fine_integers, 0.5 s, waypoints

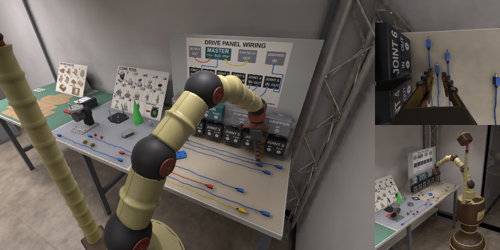R 726 -77 64, 5 -19 -98, -97 -25 0, 24. Base. Camera -60 -323 736, 62 58 -54, 67 -74 -3
72577,-7697,6434,23839,-18464,2361,2413,0,0,0

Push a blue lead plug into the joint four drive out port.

72647,-7673,2450,23849,-18463,2376,2416,1,0,0
